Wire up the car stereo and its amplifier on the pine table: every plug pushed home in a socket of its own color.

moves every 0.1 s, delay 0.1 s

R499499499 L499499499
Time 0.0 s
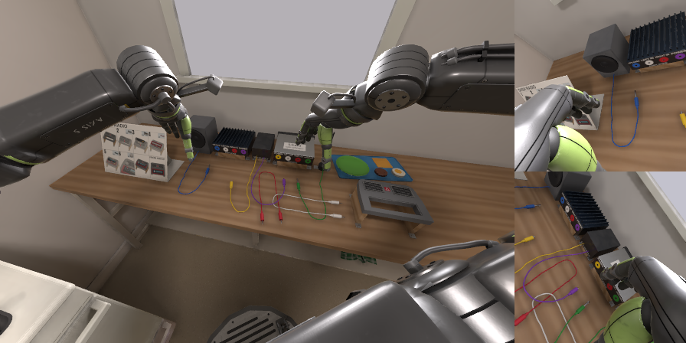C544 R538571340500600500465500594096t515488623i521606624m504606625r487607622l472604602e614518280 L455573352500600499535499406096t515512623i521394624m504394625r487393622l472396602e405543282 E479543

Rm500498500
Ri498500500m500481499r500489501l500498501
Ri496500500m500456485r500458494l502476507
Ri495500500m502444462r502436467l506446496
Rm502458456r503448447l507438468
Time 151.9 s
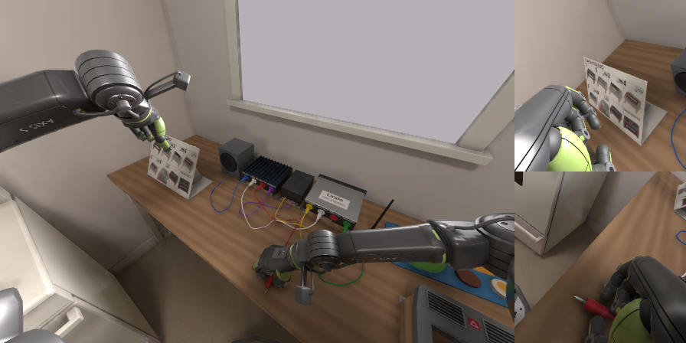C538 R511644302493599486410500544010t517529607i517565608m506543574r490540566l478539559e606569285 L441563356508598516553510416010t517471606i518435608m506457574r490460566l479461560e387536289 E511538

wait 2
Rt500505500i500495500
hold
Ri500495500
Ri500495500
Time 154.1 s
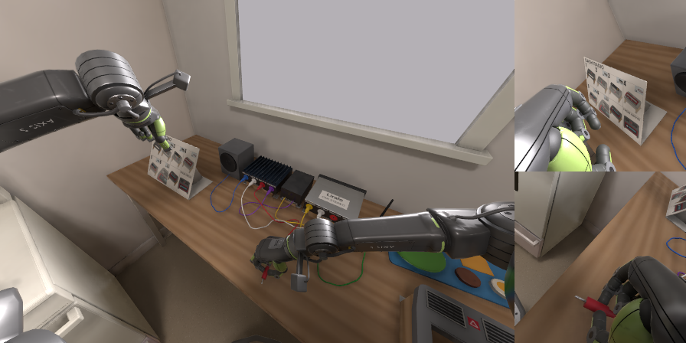C538 R506635309493599486411500546000t518536605i519557607m507544564r490541557l478542552e600563290 L441563356508598516553510416010t517471606i518435608m506457574r490460566l479461560e387536289 E511538

R472477538500508500500m500501499r500502499e470488518
R472475536500511501500e470486515
R474473531501515501500
R476471525501517500500
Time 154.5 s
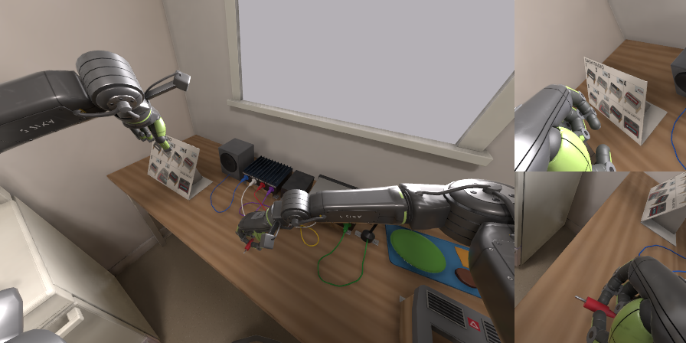C539 R495626323492599486416500555000t518536605i519557607m507545563r490543556l478542551e591559296 L441563356508598516553510416010t517471606i518435608m506457574r490460566l479461560e387536289 E511538

R480472519501518500500
R485476513500519501500
R491478509500519501500
R494479507501518501500
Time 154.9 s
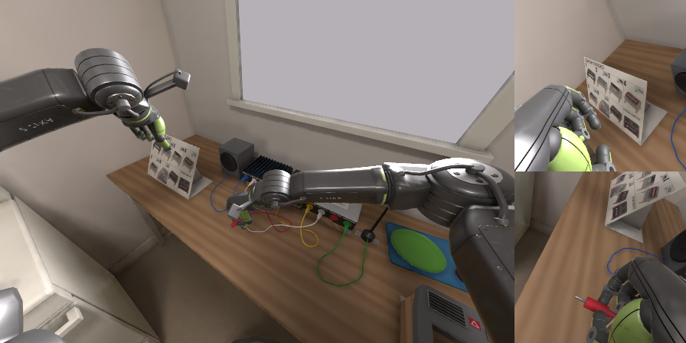C539 R486615332488599489434500575000t518536605i519557607m507545563r490543556l478542551e581552299 L442562356508598516553510416010t517471606i518435608m506457574r490460566l479461560e387536289 E511538

R497482504501518501500
R500483503500519501500
R502485501500519500500
R504487500500518500500
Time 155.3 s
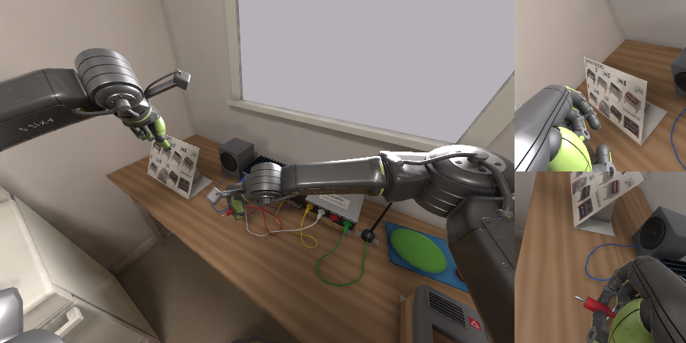C539 R485607335484598493457499590000t518536605i519557607m507545563r490543556l478542551e577546299 L442562356508598516553510416010t517471606i518435608m506457574r490460566l479461560e387536289 E511538

R507488500500518501500
R510489500501519501500
R512491498500519500500
R513492498500518500500
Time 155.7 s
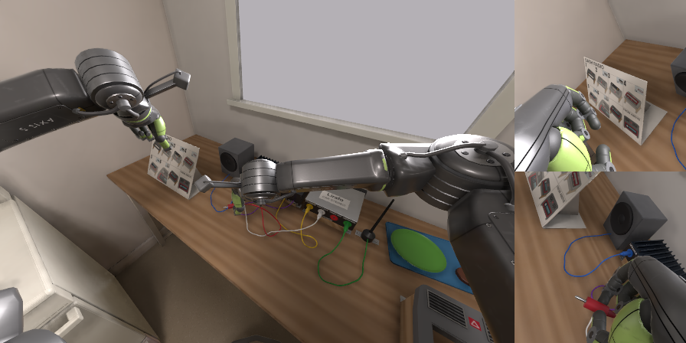C539 R487602336482598498484499599000t518536605i519557607m507545563r490543556l478542551e575542299 L442562356508598516553510416010t517471606i518435608m506457574r490460566l479461560e387536289 E511538

R515494497500518500500
R517496497500519500500
R519497498501519500500
R520498497501518500500
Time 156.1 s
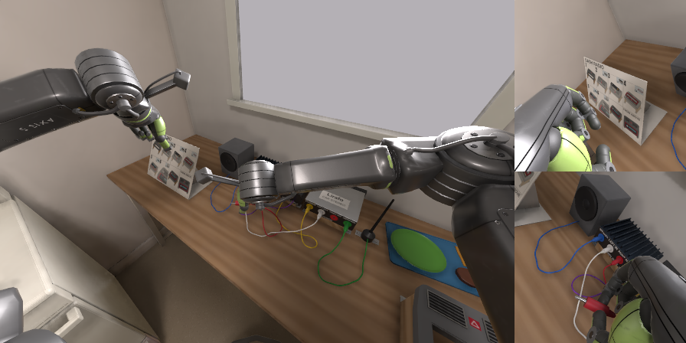C539 R493600335481598503512499599000t518536605i519557607m507545563r490543556l478542551e575539298 L442562356508598516553510416010t517471606i518435608m506457574r490460566l479461560e387536289 E511538

R522499497500518500500
R523501497500518501500
R524502497501518501500i505480486
R525503497500518500500
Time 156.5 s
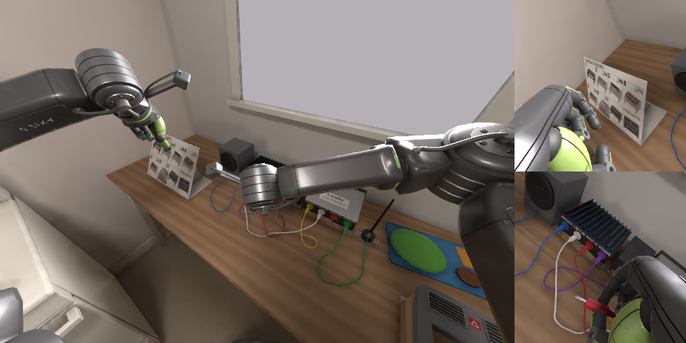C539 R502600335482598509539499592000t518536605i519557607m507545563r490543556l478542551e576538298 L442562356508598516553510416010t517471606i518435608m506457574r490460566l479461560e387536289 E511538

R526504496500518500500
R527506496500519500500
R528507497501519500500
R529507497501518500500
